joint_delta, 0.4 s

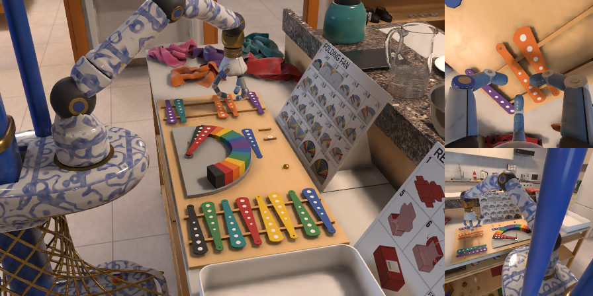R joints -17 49 25 75 -22 61 -70, 539 295 857, -1 -1 -100, -43 90 -1, 40, tips 0 -28 133, 24 14 133, -24 14 133. Torso joints 482. Base. Camera 216 -1170 1573, 16 84 -52, 98 -20 -2

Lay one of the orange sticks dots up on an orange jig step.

R492518498489492482497501t500501500i500500500m500500500 B500500500
